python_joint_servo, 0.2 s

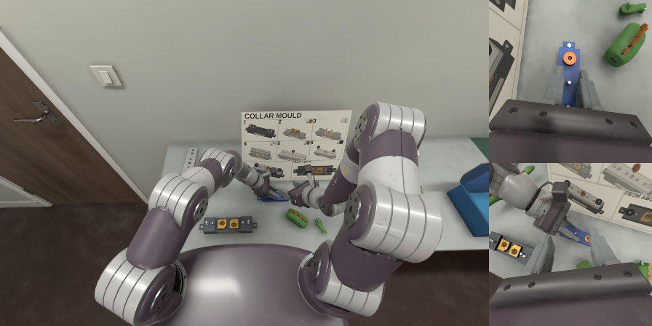R joints 19 20 52 118 138 52 -9, 388 -180 205, 61 35 -72, 49 -87 -1, 56. L joints -26 74 32 49 81 40 39, 443 -155 47, -7 -67 -74, -100 9 1, 24. Torso joints 832. Base. Camera 15 -4 916, 57 -2 -82, -3 -100 0
right.servo_j([0.337, 0.352, 0.914, 2.057, 2.404, 0.901, -0.165])
right.gripper.move(0.056)
left.servo_j([-0.451, 1.285, 0.562, 0.855, 1.405, 0.702, 0.688])
left.gripper.move(0.024)
torso.move(0.832)
base.move(0.000, 0.000, 0.000)

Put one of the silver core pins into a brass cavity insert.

left.servo_j([-0.451, 1.292, 0.563, 0.849, 1.411, 0.700, 0.683])
